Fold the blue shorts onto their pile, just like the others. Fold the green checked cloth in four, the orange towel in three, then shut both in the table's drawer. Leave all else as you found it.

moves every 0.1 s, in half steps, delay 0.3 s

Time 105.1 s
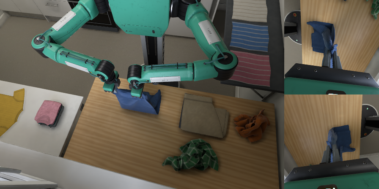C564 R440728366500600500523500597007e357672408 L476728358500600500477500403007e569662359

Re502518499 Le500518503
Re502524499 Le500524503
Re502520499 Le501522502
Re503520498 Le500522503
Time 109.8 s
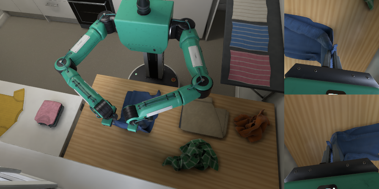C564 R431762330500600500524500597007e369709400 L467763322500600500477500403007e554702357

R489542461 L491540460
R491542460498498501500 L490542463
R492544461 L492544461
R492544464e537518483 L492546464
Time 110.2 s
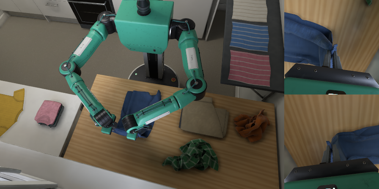C564 R429772321500600501524499597007e373714397 L465773313500600501477501403007e548707356

R490546465 L492546464
R491548467 L491548470
R492550471 L492548471
R494546477 L495546476
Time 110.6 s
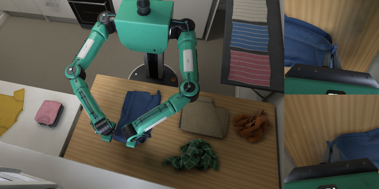C564 R427781313500600500523500597007e380719394 L463782305500600501477501403007e541713356

R497540482 L496540481
R496528488 L496530488
R497520492498500501500 L497518492
R498508497 L499508498
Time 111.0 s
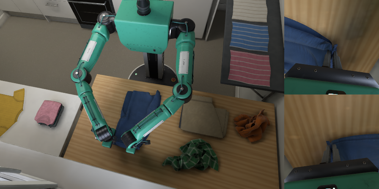C564 R426792307500600500523500597007e387724392 L462793298500600501477501403007e533719357

L501502502
L501498502
hold
hold
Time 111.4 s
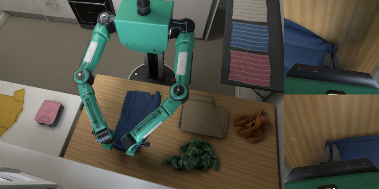C564 R425796305500600500523500597007e390727391 L461797297500600500477500403007e530723358

hold
hold
R500498503500500500529 L502498503500500500529
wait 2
R502498503
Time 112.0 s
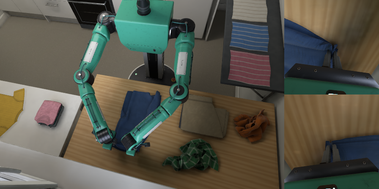C564 R425796305500600500523500597007e390726391 L461797297500600500477500403007e530723358

hold
hold
hold
R501472502 L497472502e491484501
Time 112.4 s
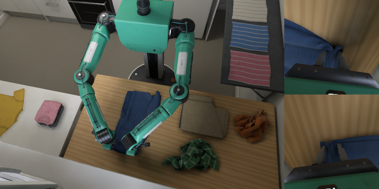C564 R425796305500600500523500597036e390727391 L461797297500600500477500403036e530723358

R502448506499500498500 L496446505e492470496
R506434515498500497500 L498432514
R509442530498500494500 L501440526
R516452540499500491500e459482515 L504452536
R517464547499500488500 L508464541
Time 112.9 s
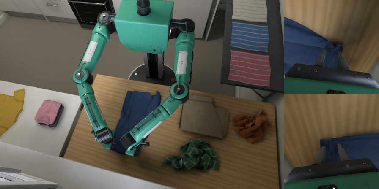C564 R425791305500600500523500597036e389724391 L461792297500600500477500403036e530719358

R513480535 L506480533
hold
hold
hold
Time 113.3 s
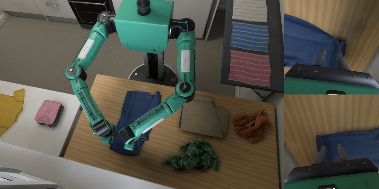C564 R428781312506600498523501597036e379720395 L461782303500600500477500403036e537714356

hold
hold
L500496503
hold
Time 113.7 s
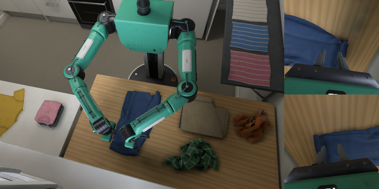C564 R429781314507600498523500597036e378720395 L462781304500600500477500403036e539713356

hold
hold
R513498532498500494540 L507498530500500500540
R527498562497500490540 L514498557500500500540e535492497
R532498578496500488540 L516498570500502500540
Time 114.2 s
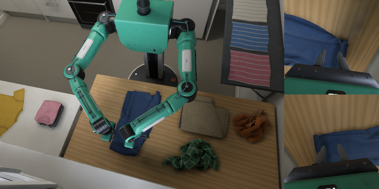C564 R429780314507600498523500597036e378720395 L461781305500600500477500403036e538713356

R534496579496500488536 L514496571500500500540
R533498577498500487500e459510529 L516502570
R532500575499500488500e462510530 L516500567
R530498577499500488500 L515500566
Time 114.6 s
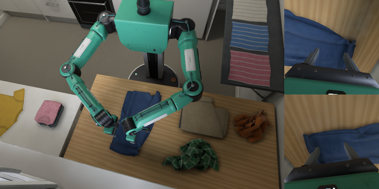C564 R433780326513599496523501597076e370722400 L464781315500600500476500403088e545711356

R532498578499500488500 L515498566
R530498577499500488500 L515498566e527496503
R530500577497500490500 L515502566e521494502
R531508574499500491500 L513510562e517506503
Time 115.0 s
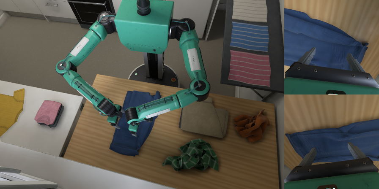C564 R440780341521598494524501597100e361724407 L466781329500600500477500403100e554711356

R528520573500500493500 L513522559e514518502
R525530566500500493500 L511534553e514518502
R524544564500498493500 L512548551
R520542552498498494500 L509544540
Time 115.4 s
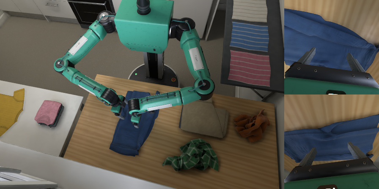C564 R446782356528596492524501597100e355727413 L469782342500600500477500403100e559711357

R517540544499500496500 L508542536500502500500
R513530535 L507534527
R510520525500500497500 L506524518
R505510514 L501510509
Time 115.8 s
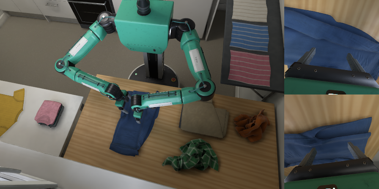C564 R450791368532594492523501597100e352733418 L471791352500600500477500403100e561715357

R502504506 L501504504
hold
L501498502
hold
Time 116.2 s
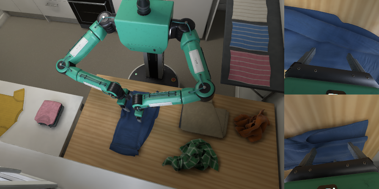C564 R452794373534594492523500597100e351737420 L472796355500600500476500403100e562718358

hold
R500498500
hold
R500498500
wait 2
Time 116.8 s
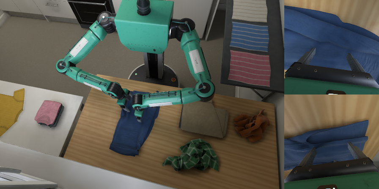C564 R452795372534594492523500597100e351737420 L472796355500600500476500403100e562719358

hold
R501504502e503498498 L501504502
R501512502e503500498 L500510503
R501514502 L500514503
R501514504 L498514501
hold
L501502502
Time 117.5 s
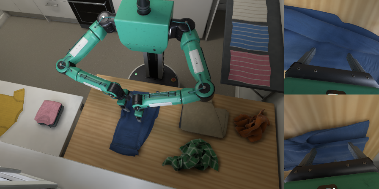C564 R452796372534594492523500597100e351737420 L472797355500600500476500403100e562719358

R501500502
hold
hold
hold
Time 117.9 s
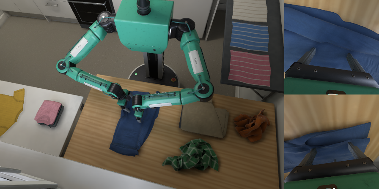C564 R452798373534594492523500597100e351738420 L471799355500600500476500403100e561720358

hold
hold
hold
L503498500
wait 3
R497498502 L504498499
R494498502 L512500499
R491498504 L520498498
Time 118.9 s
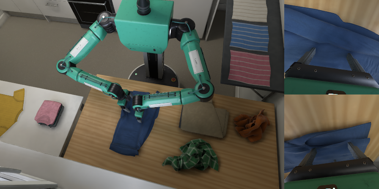C564 R452798372533594492523500597100e351738420 L472799355500600500476500403100e562720358

R489500505 L525498497
R486500505 L528498495
R485498506 L528498495
R485498506 L531498495
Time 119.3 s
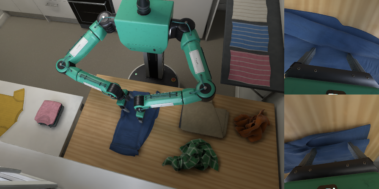C564 R450798373533594492524500597100e351737421 L475799354500600500476500403100e564720358

R485498506 L533498494e523492505
R485498506 L533498494
R484498504 L530498493
R486498505 L526498496
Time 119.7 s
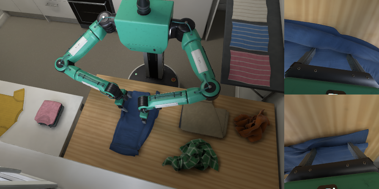C564 R447798374534594492523500597100e348737423 L481799353500600500476500403100e569720360

R488498504 L524498495
R491498504 L518498497
L513498498
R497498502
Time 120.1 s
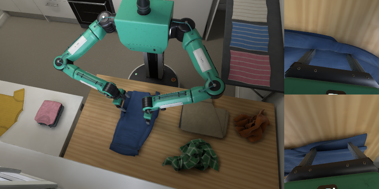C564 R444798374534594492523500597100e346736426 L487799351500600500476500403100e575718361

hold
hold
hold
hold
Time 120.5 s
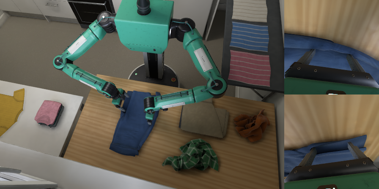C564 R442798375534594492523500597100e345736427 L489799351500600500476500403100e577718362

R501504502 L506498501
R501506502 L512498499
R500506503 L520498498
R497504502 L525498497
L526498496
L528498495
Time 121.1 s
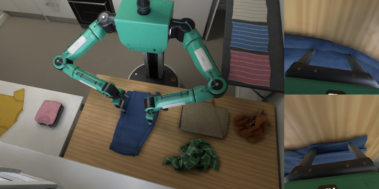C564 R442799375534594492523500597100e345736427 L490799350500600500476500403100e578718362

R497500502 L530500493
L530500493
L529500496
R498500504 L529498496
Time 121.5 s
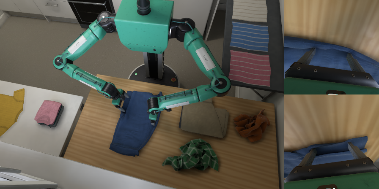C564 R442799375534594492523500597100e345737428 L495799349500600500476500403100e583718364

L526498496e517490507
L522498496e515494507
R498498501 L518498497e508498504
L513500498
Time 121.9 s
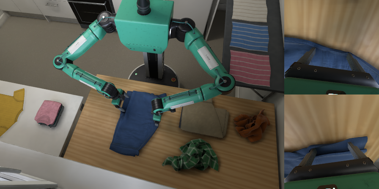C564 R441799375534594492523500597100e345737428 L501799348500600500476500403100e588718366

hold
L501496502
hold
R500500503
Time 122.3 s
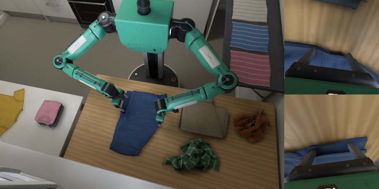C564 R441799375534594492523500597100e344737428 L505799347500600500476500403100e591716368

hold
hold
R501488502501500504500 L501488502
R503474500501500509500 L503478500500498500500
R507460500502500513500 L502464499
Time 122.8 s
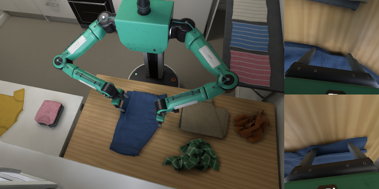C564 R441799375534594492523500597100e344737428 L505799347500600500476500403100e592716368

R513458501504500516500 L495460496
R520466500504500516500 L473464487
R522478499503500515500e532476455 L452474478
R522488499503500510500e528482463 L439482473
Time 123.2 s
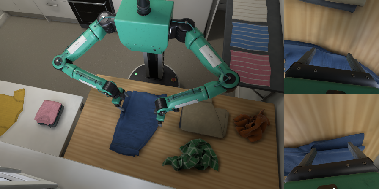C564 R442794375527596493523500597100e346734425 L505794346500600500477500403100e592715368

R520492500501500509500e525490470 L437486471
R520494503501500509500e527500473 L439488473
R518494502500500507500e522496476 L439490473
R518496502502500506500e524500478 L440492474
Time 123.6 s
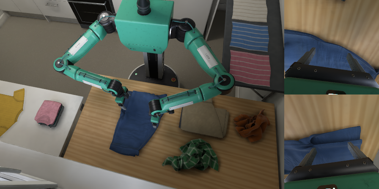C564 R446790374518598496523500597100e352729416 L496789341500600501477501403100e585713364

R517496503502500506500e522498479 L440494474
R517496503502500506500 L437496474
R517498503502500506500 L436498477
R514500502503500508500 L435498478
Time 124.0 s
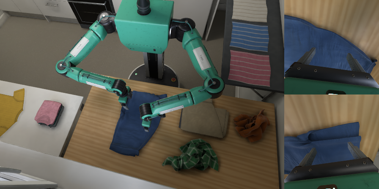C564 R450789375512599497524500597100e357729411 L483787335500600501477501403100e572713360

R514502502501500509500 L436500480
R514504502500500507500 L437504481e427504494
R514504502500500507500 L437506481
R511506502502500506500 L436506482
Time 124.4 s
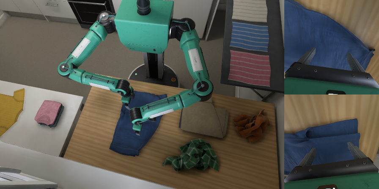C564 R453789375507600498523500597100e362728407 L469787330500600501477501403100e558714357

R511508502502500506500 L436510482
R512512503502500506500 L438516483
R511518502501500504500 L444522484
R508526501 L459532488
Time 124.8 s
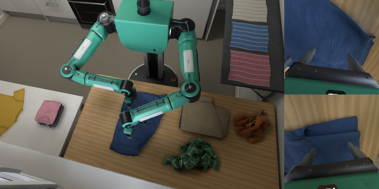C564 R456790375502600499524500597100e366728404 L456789325500600501477501403100e543715356

R506532501 L474538491
R506530501 L488534497
R503522500 L494524499
R501510502 L498512501
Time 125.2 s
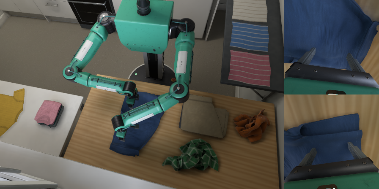C564 R458795375500600500524500597100e370730402 L445795322500600501477501403100e530720358

hold
hold
hold
hold
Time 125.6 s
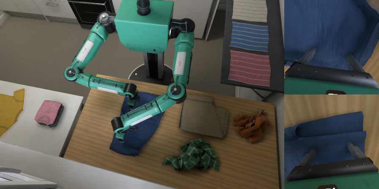C564 R458799375500600500524500597100e370733402 L444800321500600501477501403100e527723359

R498500504 L500500503
R494500505 L495500504e484498502
R489500505 L491500504
R486500505 L489498505
R482500506 L489500505
R482498506 L487498507
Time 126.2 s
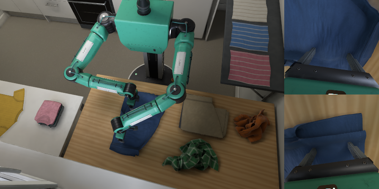C564 R457799375500600500523500597100e370733402 L443800321500600501477501403100e526723359

R482498506 L485498506
R480498507 L486498505
R480500507 L488498504
R482500506 L487498507
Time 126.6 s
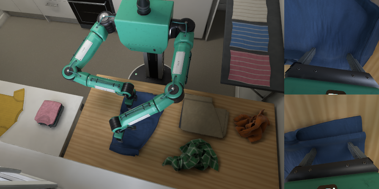C564 R454799376500600500524500597100e367732404 L441800322500600501477501403100e523723359

R484500504 L487498507
R486498505 L489498505
R489498505 L492498503
R492498503
